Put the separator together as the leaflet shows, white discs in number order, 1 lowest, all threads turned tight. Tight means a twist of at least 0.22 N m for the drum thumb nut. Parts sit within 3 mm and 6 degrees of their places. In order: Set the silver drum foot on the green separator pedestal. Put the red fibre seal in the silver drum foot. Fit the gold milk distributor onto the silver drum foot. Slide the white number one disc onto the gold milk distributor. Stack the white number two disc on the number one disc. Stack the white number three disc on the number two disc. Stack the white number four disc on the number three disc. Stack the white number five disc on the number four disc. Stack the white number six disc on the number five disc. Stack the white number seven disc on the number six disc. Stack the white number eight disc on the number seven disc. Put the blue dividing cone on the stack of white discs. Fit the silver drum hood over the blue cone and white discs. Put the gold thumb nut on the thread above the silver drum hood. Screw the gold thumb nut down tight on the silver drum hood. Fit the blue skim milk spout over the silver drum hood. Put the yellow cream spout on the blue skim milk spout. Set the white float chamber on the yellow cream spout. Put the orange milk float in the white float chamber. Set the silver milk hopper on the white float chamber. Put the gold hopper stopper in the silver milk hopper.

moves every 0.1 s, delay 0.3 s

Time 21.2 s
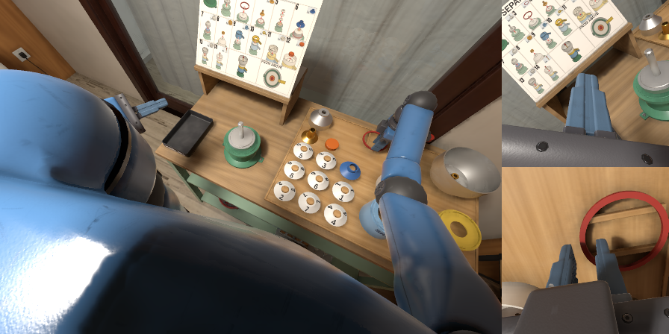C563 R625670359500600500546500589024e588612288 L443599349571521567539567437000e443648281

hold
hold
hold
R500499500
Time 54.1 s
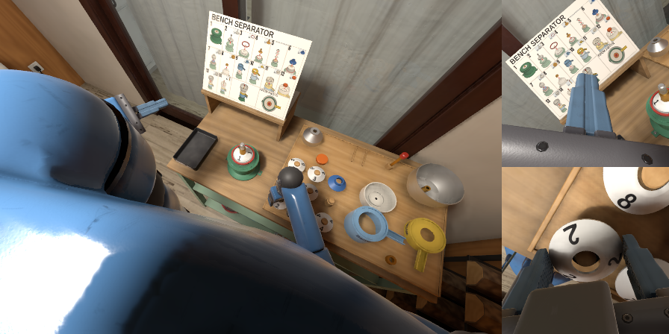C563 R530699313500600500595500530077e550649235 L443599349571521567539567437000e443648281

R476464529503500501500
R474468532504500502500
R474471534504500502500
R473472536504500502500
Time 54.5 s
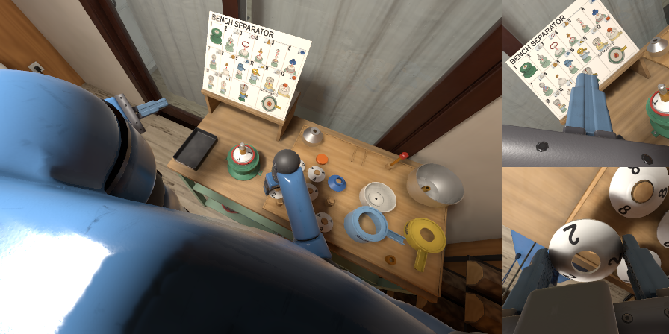C563 R524682320500600502595500530077e547647244 L443599349571521567539567437000e443648281

R473474537503500501500
R472475536
R471477536
R470480535498500500500
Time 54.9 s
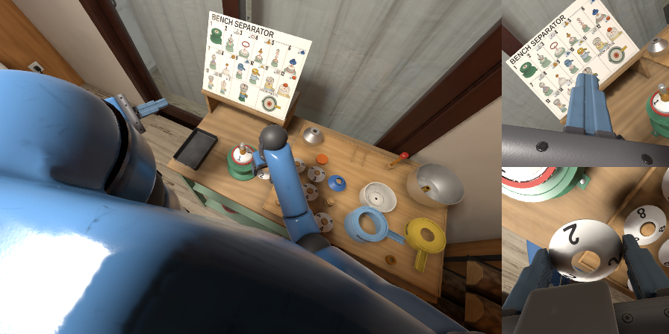C563 R512670336497600508595501530077e540641259 L443599349571521567539567437000e443648281

R471487530496500499500
R474494525495500499500
R481505518496500499500
R487514511497500499500
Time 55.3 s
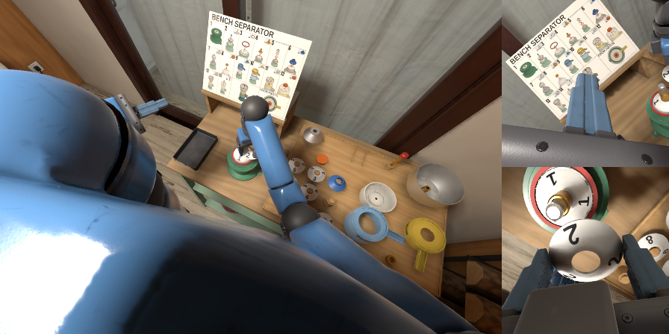C563 R501661350498600506595500531077e531629276 L443599349571521567539567437000e443648281

R493523505
R498528502
R500524499
R501515499
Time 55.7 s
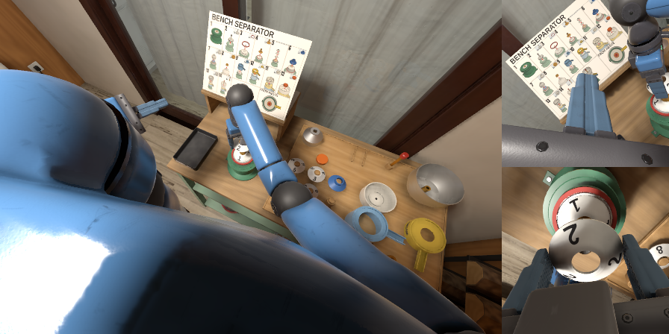C563 R491664358500600499595500530077e525617286 L443599349571521567539567437000e443648281

R500507500
hold
R500499500
hold
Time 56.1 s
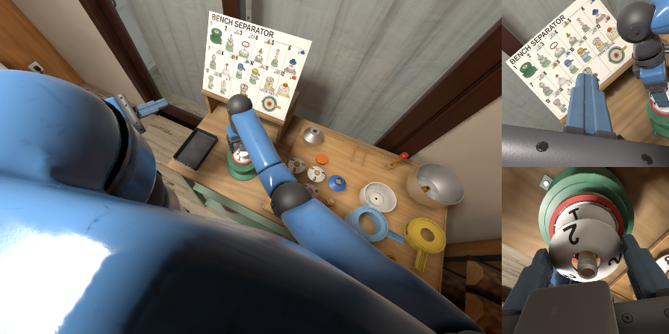C563 R491673358500600499595501530077e524617286 L443599349571521567539567437000e443648281

hold
R501502500
R501505500
R501508500
R501510500
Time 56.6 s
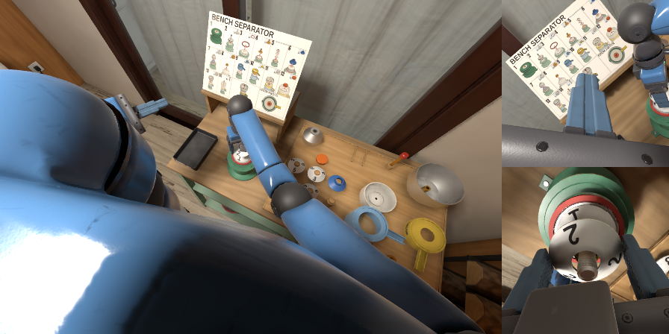C563 R491673358500600499595501530077e524617286 L443599349571521567539567437000e443648281

R500512499
R500512499
R500512500
R500511500500500500510
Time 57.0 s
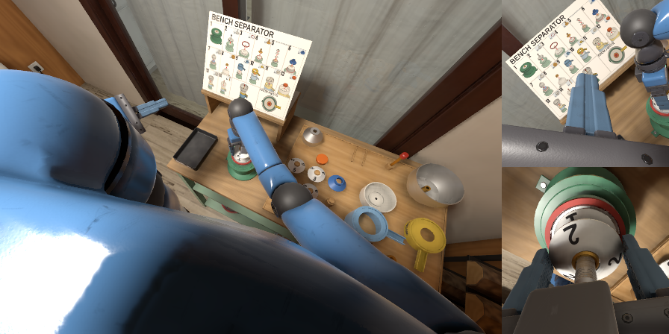C563 R492677359500600499595501530077e525617286 L443599349571521567539567437000e443648281

R500508500500500500509
hold
R500501500
hold
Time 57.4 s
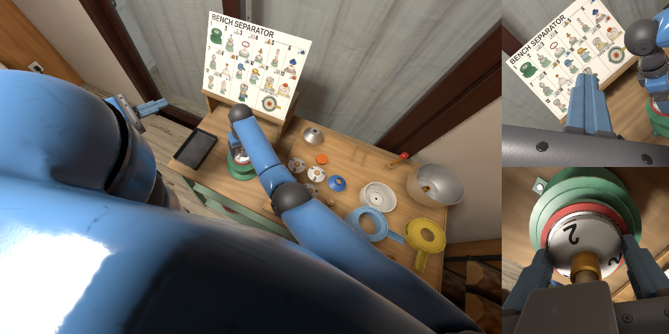C563 R491683358500600499595501530078e525617286 L443599349571521567539567437000e443648281

hold
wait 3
R500491500
R501483499
R503478497
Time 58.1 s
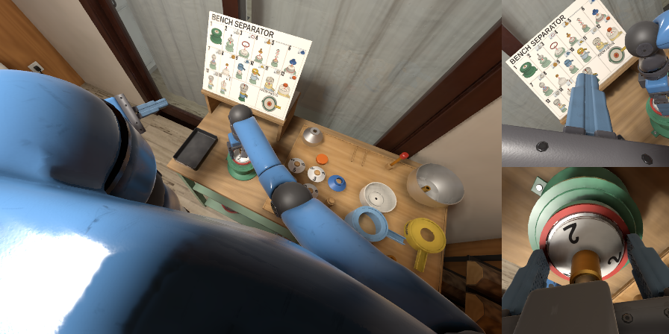C563 R491683358500600499595501530086e525617286 L443599349571521567539567437000e443648281

R507477493
R516482487
R526490481
R537498479
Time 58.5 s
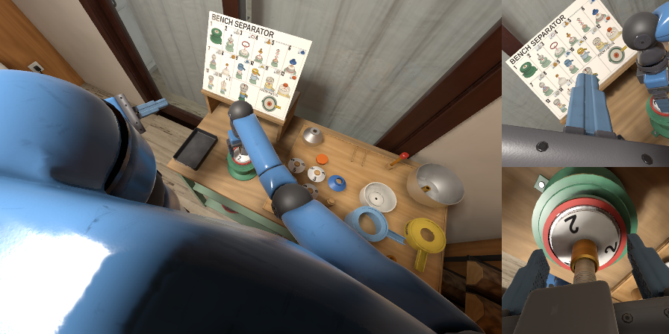C563 R492677358500600499595501530086e525618285 L443599349571521567539567437000e443648281

R546505481
R550511485
R551513490500500499500
R551514494
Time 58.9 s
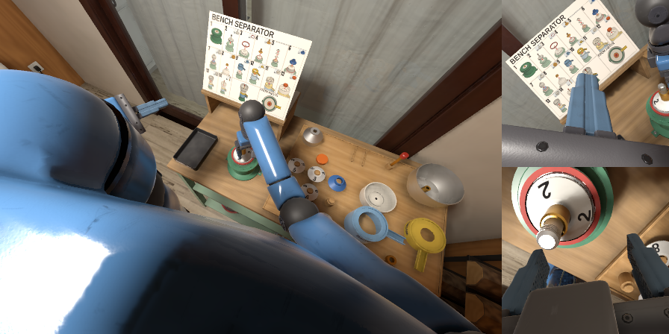C563 R503672351499600500595501530086e532628278 L443599349571521567539567437000e443648281

R551514496
R551514499
R552513501
R552513501
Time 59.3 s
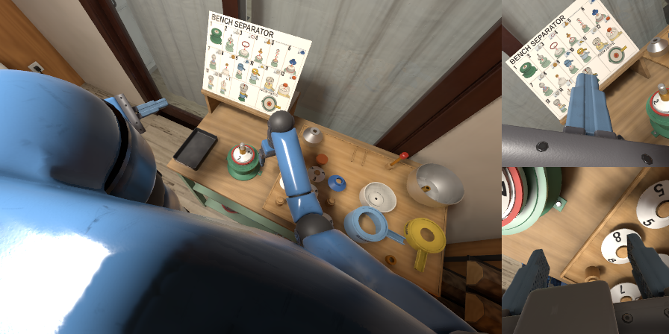C563 R525677346500600500595500530086e542636270 L443599349571521567539567437000e443648281

R552512501
R551512499
R549513497
R541514495
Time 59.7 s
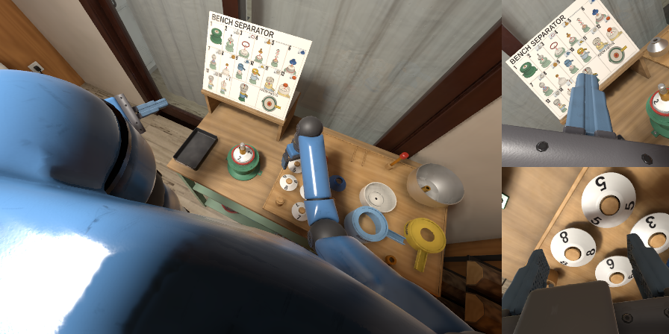C563 R548683346500600500595500530086e551638268 L443599349571521567539567437000e443648281

R531515495
R518514496
R508511498
R502506499
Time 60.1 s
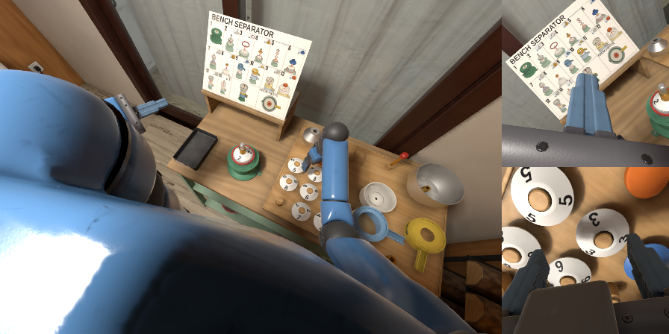C563 R569689345500600500595500530086e559639266 L443599349571521567539567437000e443648281

hold
hold
hold
R499503500
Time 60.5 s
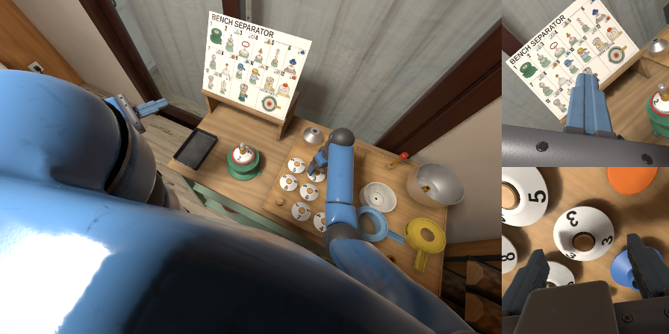C563 R574694344500600500595500530086e561639265 L443599349571521567539567437000e443648281

R498506500
R498511500
R499516500
R500518500
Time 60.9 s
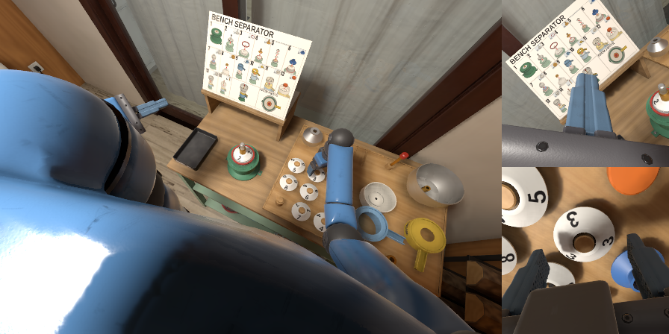C563 R573695344500600500595500530086e560639265 L443599349571521567539567437000e443648281

R500517500501499500488
R500511500
R500506500500500500500
hold
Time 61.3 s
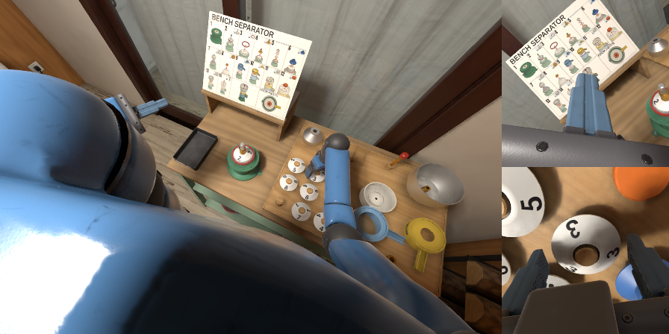C563 R573702344500600500595500531086e560639265 L443599349571521567539567437000e443648281

hold
hold
R500491500
R499481500500500500496
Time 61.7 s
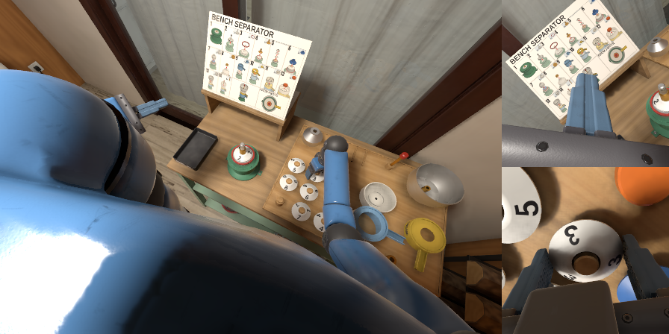C563 R573704344500600500595500531077e560639265 L443599349571521567539567437000e443648281

R495471501
R488465503
R476463506
R465464509
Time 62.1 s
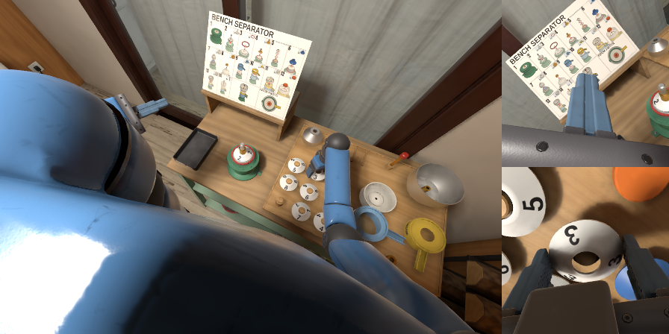C563 R573699344500600500595500531077e560639265 L443599349571521567539567437000e443648281

R458467511
R455470511
R453473511
R452475511
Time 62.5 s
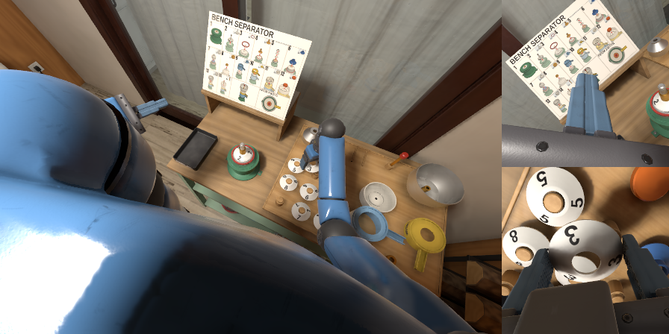C563 R561683347501600500595499531077e557638268 L443599349571521567539567437000e443648281

R452478510
R451479509
R450480509500500500500
R449481508
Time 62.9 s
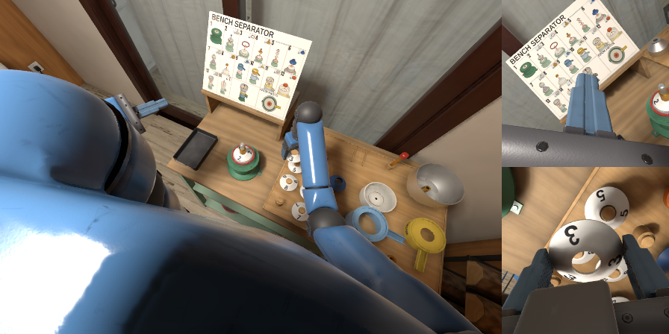C563 R540671352501600500595499531077e549634274 L443599349571521567539567437000e443648281

R448483507
R448486507
R449491506
R453497504500500500500
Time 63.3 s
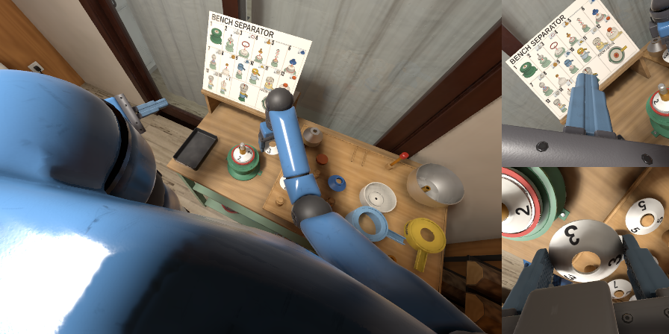C563 R518663356501600500595499531077e539627281 L443599349571521567539567437000e443648281

R463506503
R474514502
R487523501
R496528500
